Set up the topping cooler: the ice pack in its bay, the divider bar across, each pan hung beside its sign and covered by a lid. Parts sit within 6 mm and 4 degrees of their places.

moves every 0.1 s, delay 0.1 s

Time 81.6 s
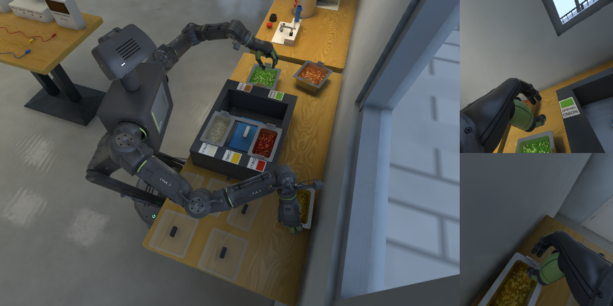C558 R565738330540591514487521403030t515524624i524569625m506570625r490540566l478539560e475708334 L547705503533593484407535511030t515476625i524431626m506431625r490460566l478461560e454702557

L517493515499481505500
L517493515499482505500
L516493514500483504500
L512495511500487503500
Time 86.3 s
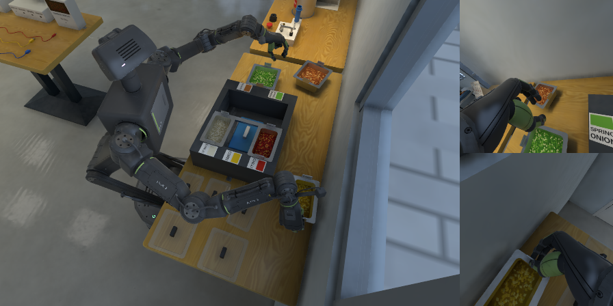C558 R565726328543584533493540408000t517542624i521554621m504554618r490540566l478539560e474704329 L559701514528596494408525470030t515476625i524431626m506431625r490460566l478461560e471704547

R480455509501495500500
R468462513501492500500e489491484
R460472516501490500500e480492475
R457479517501489500500e475489471
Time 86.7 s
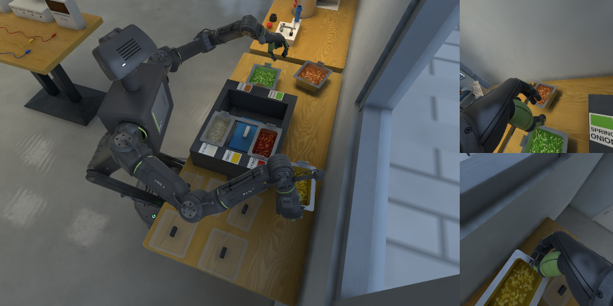C558 R557707333541584536501539408000t517542624i521554621m504554618r490540566l478539560e472697326 L560701514528596494408525470030t515476625i524431626m506431625r490460566l478461560e471704547

R455482519501488501500e472485471
R455482520502488501500e474480475
R455482520502488501500e472477477 Le501501499
R455482520501488501500e472475480
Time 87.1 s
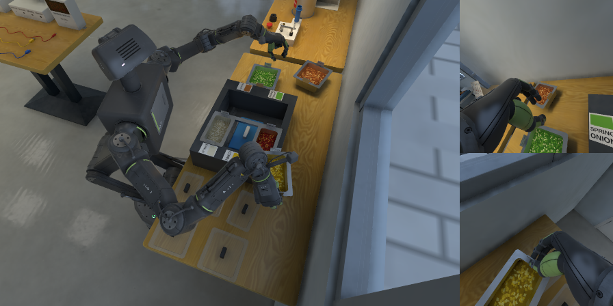C558 R538699341534584542516539409000t517541624i521554621m504554618r490540566l478539560e461691314 L559701514528596494408525470030t515476625i524431626m506431625r490460566l478461560e471704547

R455483520501489501500e471476482
R458486519502489501500e474479486
R468499514502491501500e477486489
R481512508502495501500e481494491
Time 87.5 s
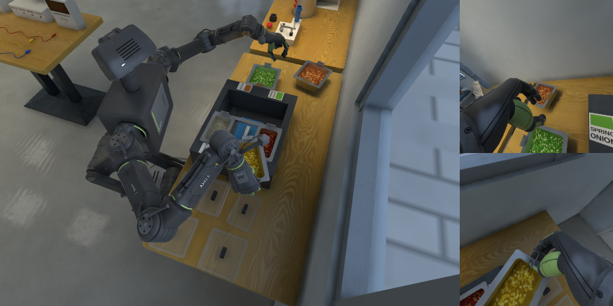C558 R519693350526585546530539413000t517541624i521554621m504554618r490540566l478539560e449681306 L559701514528596494408525470030t515476625i524431626m506431625r490460566l478461560e471704546

R491512503e490501495
R497504501e496500498
R499499500501499500500
hold
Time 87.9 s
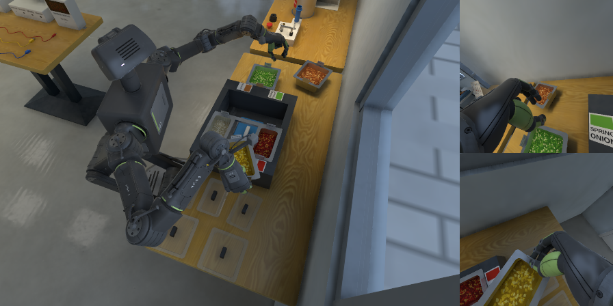C558 R514697352523584548534540414000t517542624i521554621m504554618r490540566l478539560e444680304 L560701514528596494408525470030t515476625i524431626m506431625r490460566l478461560e471704546

R499498500501500500500
hold
B500504497
B500512492
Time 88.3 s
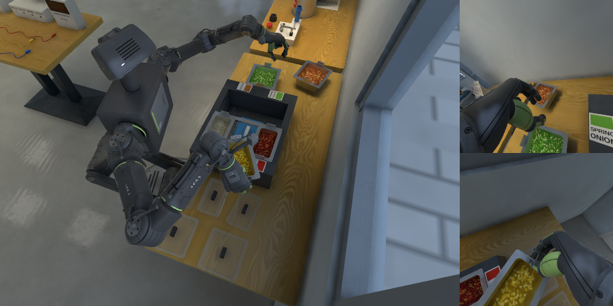C558 R514697352523584548534540415000t517542624i521554621m504554618r490540566l478539560e444679304 L559701514528596494408525470030t515476625i524431626m506431625r490460566l478461560e471704546

B500522485
R499497504501500500500 B500530480
B500538474
B500545470
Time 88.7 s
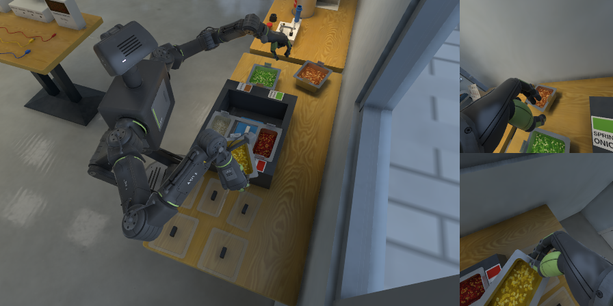C558 R511698356525584548530540414000t517542624i521554621m504554618r490540566l478539560e440679311 L564701515528596494407525474030t515476625i524431626m506431625r490460566l478461560e476704552

B500551465
B501556461
B502560458
B502563457
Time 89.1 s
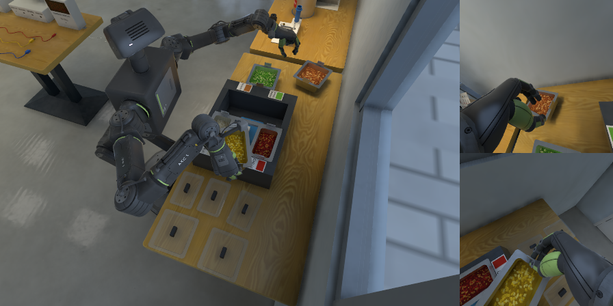C558 R506697367530584545522540411000t517542624i521554621m504554618r490540566l478539560e430680329 L574701520527596491405525483030t515476625i524431626m506431625r490460566l478461560e492704565

B501566455
B501566454
B502565455
B502565455
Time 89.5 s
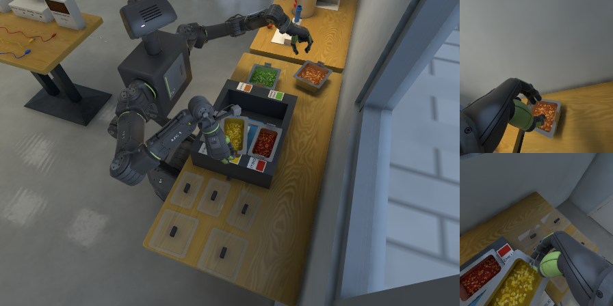C558 R502697382536584541510540409000t517542624i521554621m504554618r490540566l478539560e421680354 L590701525525596487403525496030t515476625i524431626m506431625r490460566l478461560e513704580

B501562457
B501558460
B501552464
R498499498501500500500 B501546468
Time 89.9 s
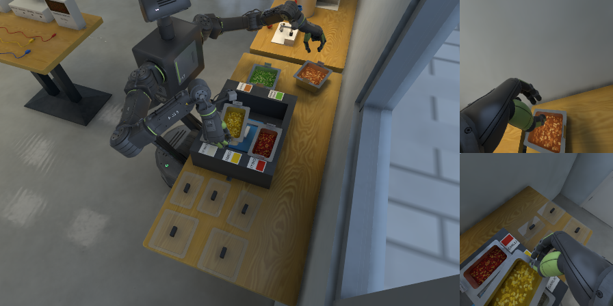C558 R499697397541584536498540408000t517542624i521554621m504554618r490540566l478539560e415680380 L605701528523596484404525509030t515476625i524431626m506431625r490460566l478461560e536704592

R498499498 B500539473
B500532478
B500524483
B500515489
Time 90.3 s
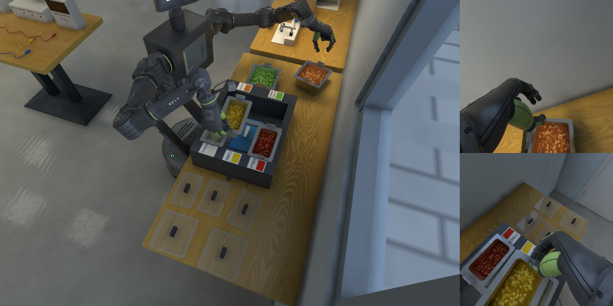C558 R498697407543584532490540409000t517542624i521554621m504554618r490540566l478539560e413680397 L615701528522596482405525517030t515476625i524431626m506431625r490460566l478461560e552704598

B500506496
hold
hold
hold
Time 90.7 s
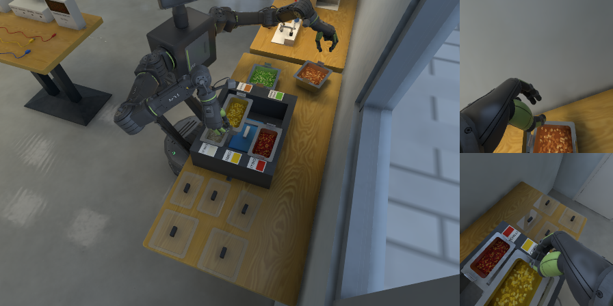C558 R498697409544584531488540409000t517542624i521554621m504554618r490540566l478539560e413680400 L617701528522596482405525519030t515476625i524431626m506431625r490460566l478461560e556704599

hold
hold
hold
hold
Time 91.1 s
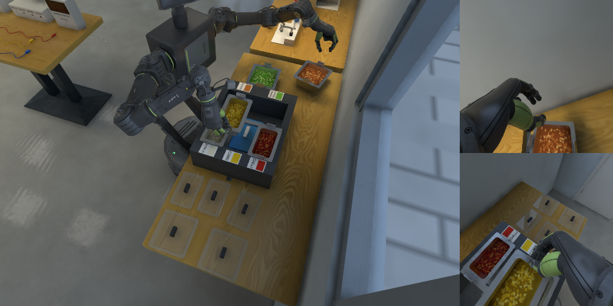C558 R498697409544584531488540409000t517542624i521554621m504554618r490540566l478539560e413680400 L617701528522596482405525519030t515476625i524431626m506431625r490460566l478461560e555704599

hold
R504506496500500499500
R509513492498501499500
R512517490497502499500
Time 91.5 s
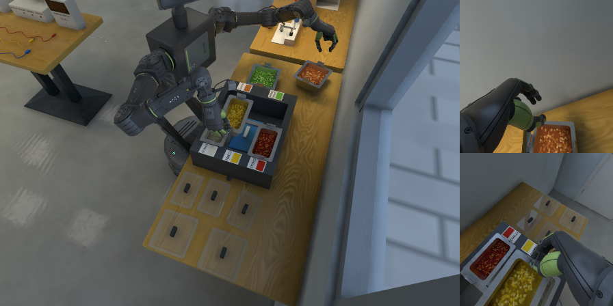C558 R500699407544584530488539409000t517542624i521554621m504554618r490540566l478539560e414680400 L617701528522596482405525519030t515476625i524431626m506431625r490460566l478461560e555704599

R511515491
R507510494499501499500
R502503497
R499499500500500500500
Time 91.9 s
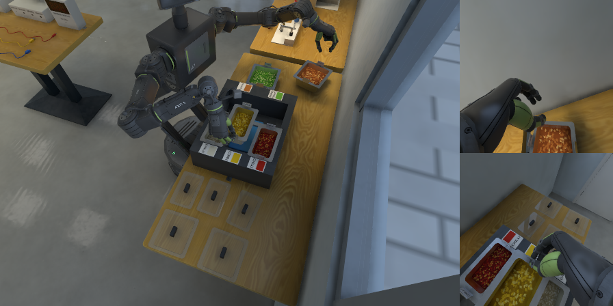C558 R504705404545585527487536408000t517542624i521554621m504554618r490540566l478539560e416683400 L617701527522596482405525519030t515476625i524431626m506431625r490460566l478461560e555704599

R499498500
hold
hold
R501508500501500498500
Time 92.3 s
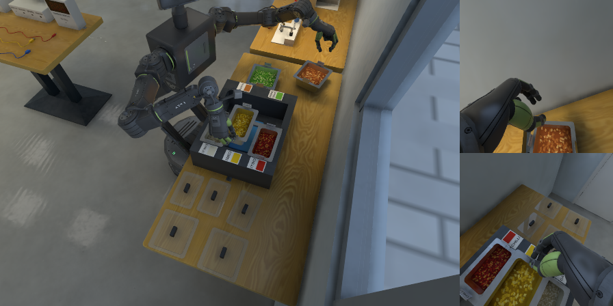C558 R504705404545585526487536408000t517542624i521554621m504554618r490540566l478539560e416683400 L617701528522596482405525519030t515476625i524431626m506431625r490460566l478461560e555704599

R502517499502500497500
R501523499
R500524500
R499522501
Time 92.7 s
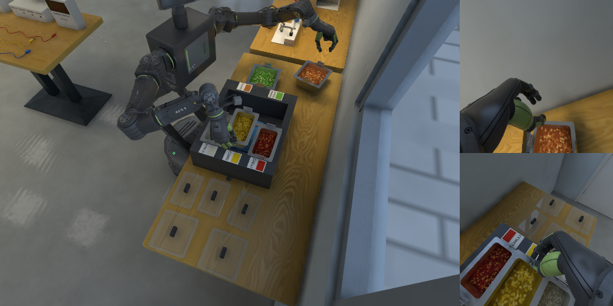C558 R505713403547584527487537408000t517542624i521554621m504554618r490540566l478539560e414686400 L617701527522596482405525519030t515476625i524431626m506431625r490460566l478461560e555704599

R498518501
R498511501
R499504500
hold
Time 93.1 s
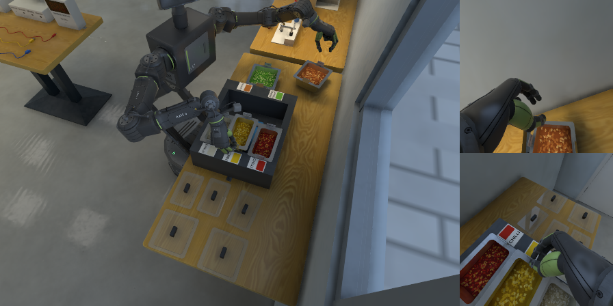C558 R505721403547584527487537408000t517542624i521554621m504554618r490540566l478539560e413689400 L617701527522596482405525519030t515476625i524431626m506431625r490460566l478461560e555704599

hold
hold
R499507501
R499516500
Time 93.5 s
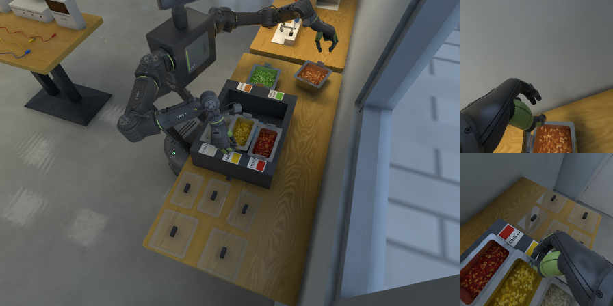C558 R505721403547584527487537408000t517542624i521554621m504554618r490540566l478539560e413689400 L617701527522596482405525519030t515476625i524431626m506431625r490460566l478461560e555704599

R499519501501501500500
R500516502e499501500
R500509502
R499502501
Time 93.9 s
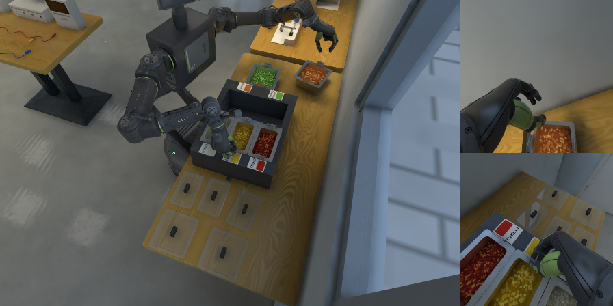C558 R506729403547584527486537408000t517542624i521554621m504554618r490540566l478539560e412691400 L617701527522596482405525519030t515476625i524431626m506431625r490460566l478461560e555704599

hold
hold
hold
R499500501500500500500t502517493i499494497m500494497
Rt500501500i500500501m500499500
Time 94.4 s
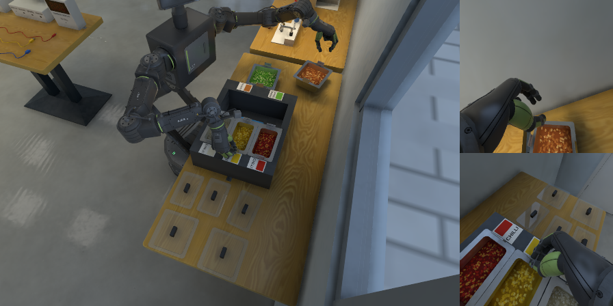C558 R506729403547584527486537408000t517541624i521554621m504554618r490540566l478539560e412691400 L617701527522596482405525519030t515476625i524431626m506431625r490460566l478461560e555704599

Rt500498500i500502500m500502500
R499497500t500496500i500504501m500504501
R500491500t499485500i501512502m500512504
R500484500t498483499i502517503m501512505
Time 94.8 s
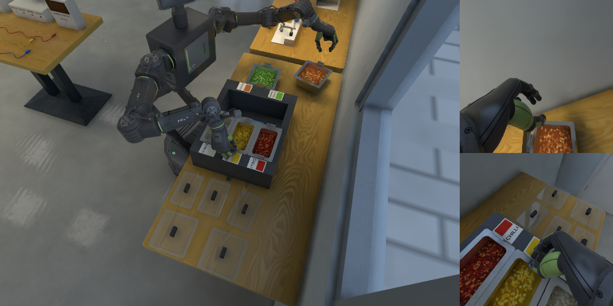C558 R506729404547584527486537408002t518539624i521556621m504556618r490540566l478539560e412691400 L617701528522596482405525519030t515476625i524431626m506431625r490460566l478461560e555704599

R499478500t498488500i502512503m502509505
R499475500i501503502m502504503
R499483500m501502502
R499493501
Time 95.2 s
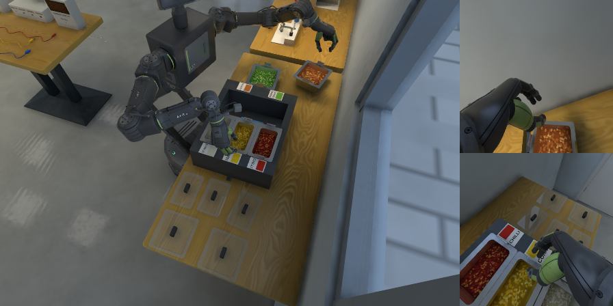C558 R506720404547584527486537408030t516524624i523570625m506568624r490540566l478539560e413688400 L617701528522596482405525519030t515476625i524431626m506431625r490460566l478461560e555704599

Ri501500500m500501501
hold
R499499499499499500500 L499500501500499500500
R498496493496496501500 L501504506498496502500
R497492487493493502500 L503509511496492503500
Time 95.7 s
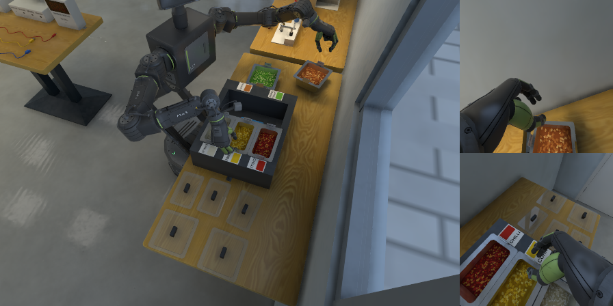C558 R506720404547584527487537408030t515524624i524569625m506569625r490540566l478539560e414688400 L617701528522596482405525518030t515476625i524431626m506431625r490460566l478461560e555704599

R496489482491491503500 L505513516495488504500
R496488478489489503500 L506516519495485506500
R495487476487488503500 L507518521494484507500
R495487476487487504500 L507518521494484506500
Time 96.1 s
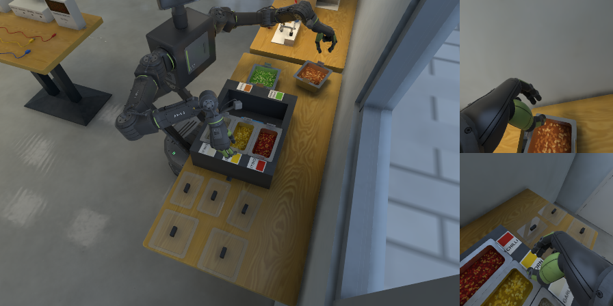C558 R504716396540589521498524403030t515524624i524569625m506569625r490540566l478539560e412687400 L619707534519596478402519501030t515476625i524431626m506431625r490460566l478461560e554706602

R495487477487488504500 L507518521494485506500
R495487477487488503500 L507518521494485506500
R495487476487487503500 L506518520494484506500
R495487476487487503500 L506518521494484506500
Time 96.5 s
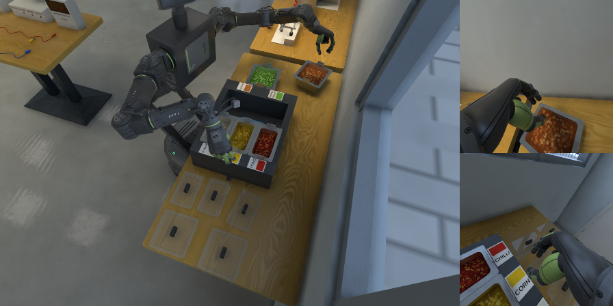C558 R502711385532594510516505401030t515524624i524569625m506569625r490540566l478539560e409685400 L622715542515595473403509477030t515476625i524431626m506431625r490460566l478461560e551707605

R495488477487488503500 L506518520494484506500
R495488477487488504500 L507518521494484506500
R495488478488488504500 L506518521494484506500
R495489479489489503500 L506518521494484507500
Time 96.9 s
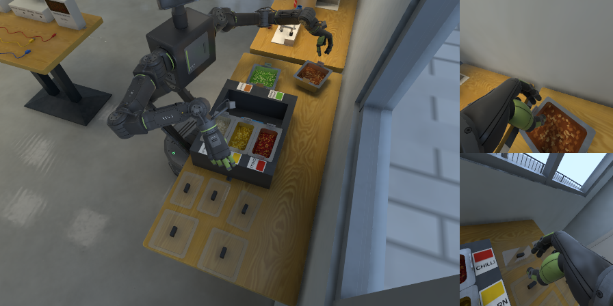C558 R500706374527596496534487407030t515524624i524569625m506569625r490540566l478539560e405685401 L626724551513594468411497454030t515476625i524431626m506431625r490460566l478461560e550709607

R496491484491491502500 L506518520494485507500e497502503
R497493489494494501500 L506519519494486506500e498500503
R498496495497497500500 L505522516495488504500e497504503
L503524511497491503500
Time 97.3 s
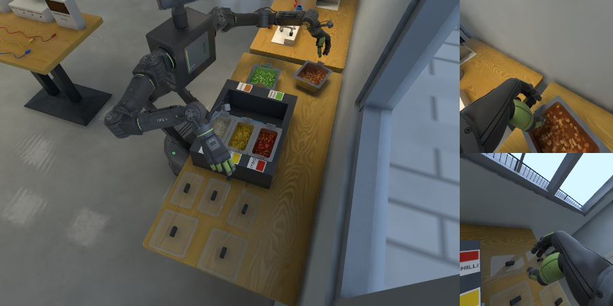C558 R499702367524596487546477415030t515524624i524569625m506569625r490540566l478539560e403685401 L629732559512592462425483436030t515476625i524431626m506431625r490460566l478461560e548710608

R499499500 L501516505
L500507502
L499501500500500500500
hold
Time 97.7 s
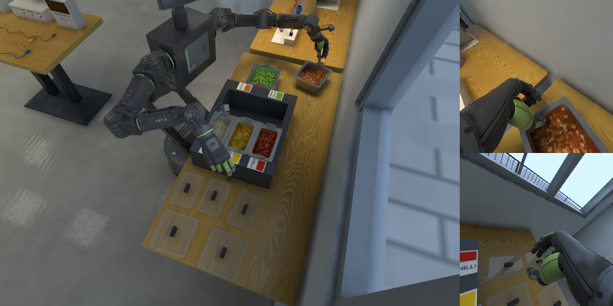C558 R499702366524596486547476415030t515524624i524569625m506569625r490540566l478539560e402685402 L630739562513591460431479431030t515476625i524431626m506431625r490460566l478461560e548712609

hold
hold
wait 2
L499507498499500499500
L500515496
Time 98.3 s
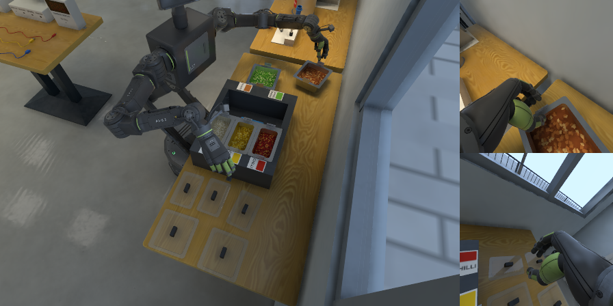C558 R499702366524596486547476415030t515524624i524569625m506569625r490540566l478539560e402685402 L630739562512591460431479431030t515476625i524431626m506431625r490460566l478461560e548712609

L500516497499500500500
L500513500
L499508501
L499503500
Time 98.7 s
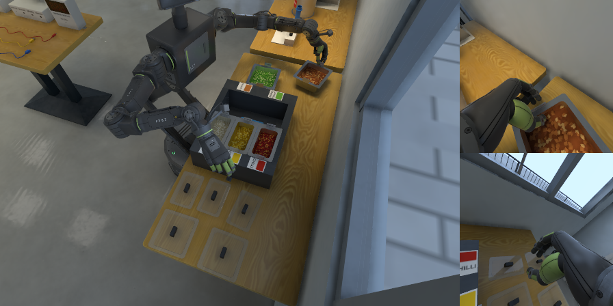C558 R499702366524596486547476415030t515524624i524569625m506569625r490540566l478539560e402685402 L630746560513590459431478431030t515476625i524431626m506431625r490460566l478461560e547715609

hold
hold
hold
Lt502483499i498507500m498508501
Lt503475495i498516495m498515493
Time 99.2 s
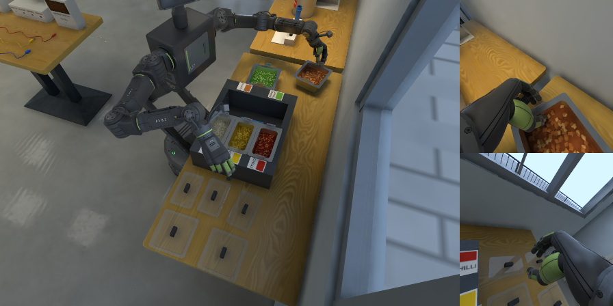C558 R499702366524596486547476415030t515524624i524569625m506569625r490540566l478539560e402685402 L630747560513590459431479431030t515476625i524431626m506431625r490460566l478461560e546715609

Lt503474494i498516495m499515493
Lt502484495i498515494m500515492
Lt502485495i498515493m501513491
Lt503477490m501513491
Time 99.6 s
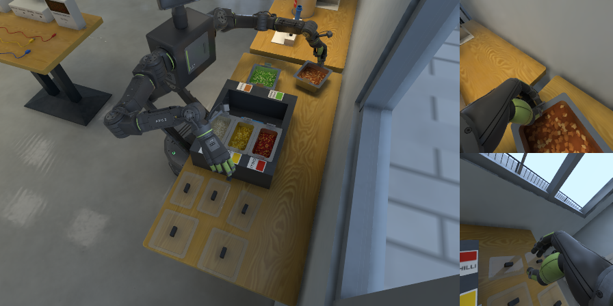C558 R499702366524596486547476415030t515524624i524569625m506569625r490540566l478539560e402685402 L630747560513590459431479431000t517457622i522443623m504444620r490460566l478461560e546715609

Lt504472487i499514493m501512492
Lt504468483
Lt504468482
hold
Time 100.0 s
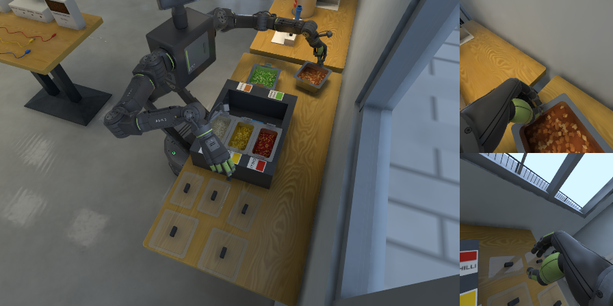C558 R498702366524596486547476415030t515524624i524569625m506569625r490540566l478539560e402685402 L630747560513590459430479431000t517458624i521446622m501446619r490460566l478461560e546715609

hold
hold
L500495501496501504500
L501491502492502507500
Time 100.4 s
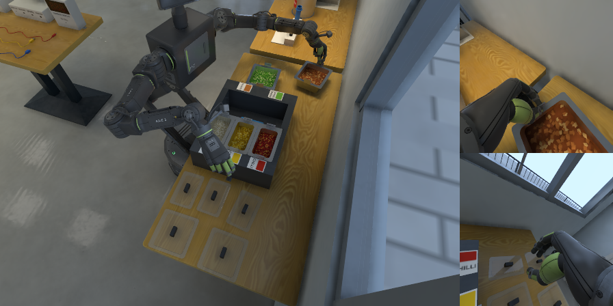C558 R498702366524596486547476415030t515524624i524569625m506569625r490540566l478539560e402685402 L630747560513590459430479431000t517458623i521445622m502446619r490460566l478461560e546715609

L502486503490502510500
L501482503488502512500
L501478502487503512500
L499473501487503511500
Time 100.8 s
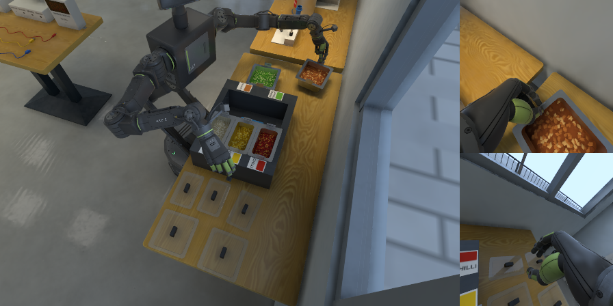C558 R499702366524596486547476415030t515524624i524569625m506569625r490540566l478539560e402685402 L630743561499585447433460438000t518459624i521444622m502447618r490460566l478461560e549713606

L491466492491502508500
L482461483
L473463474m503510495
L468468470
